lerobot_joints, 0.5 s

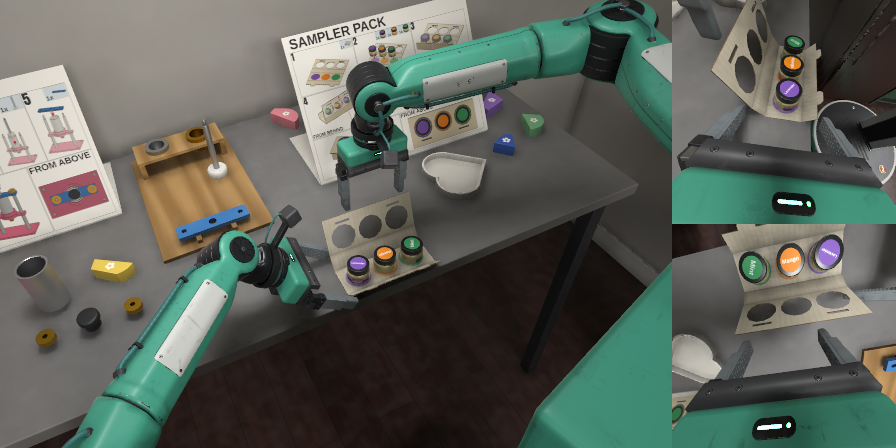R joints 97 34 -100 94 -85 83 -104, 621 -149 87, 0 0 -100, 28 96 0, 97. L joints 69 34 -82 92 117 -57 115, 563 -4 23, -23 -75 -62, -96 29 0, 110. Torso joints 523. Camera 109 334 716, 56 -43 -71, -65 -76 -5
{"right_j1.pos": 96.6, "right_j2.pos": 33.6, "right_j3.pos": -99.8, "right_j4.pos": 93.6, "right_j5.pos": -84.9, "right_j6.pos": 83.3, "right_j7.pos": -104.5, "right_grip.pos": 88, "left_j1.pos": 68.8, "left_j2.pos": 33.5, "left_j3.pos": -81.7, "left_j4.pos": 92.0, "left_j5.pos": 117.3, "left_j6.pos": -56.8, "left_j7.pos": 115.1, "left_grip.pos": 100, "t1.pos": 522.6}

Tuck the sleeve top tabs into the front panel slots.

{"right_j1.pos": 96.6, "right_j2.pos": 33.6, "right_j3.pos": -99.8, "right_j4.pos": 93.6, "right_j5.pos": -84.8, "right_j6.pos": 83.3, "right_j7.pos": -104.5, "right_grip.pos": 88, "left_j1.pos": 69.1, "left_j2.pos": 32.3, "left_j3.pos": -83.3, "left_j4.pos": 91.9, "left_j5.pos": 117.1, "left_j6.pos": -55.0, "left_j7.pos": 115.7, "left_grip.pos": 100, "t1.pos": 522.4}
